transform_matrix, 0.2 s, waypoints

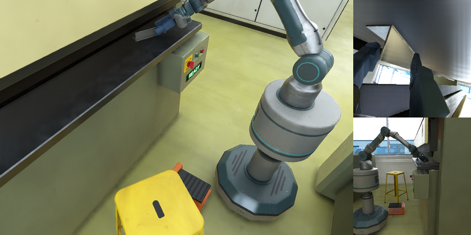R 794 18 933, 62 53 -58, -65 76 1, 62. Camera 118 1001 1509, 32 -61 -72, -85 -52 6
matrix: -0.442 -0.649 0.619 0.794 -0.371 0.761 0.533 0.018 -0.817 0.005 -0.577 0.933; gripper: 0.062

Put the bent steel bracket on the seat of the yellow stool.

matrix: -0.438 -0.649 0.621 0.800 -0.372 0.760 0.532 0.037 -0.818 0.002 -0.575 0.932
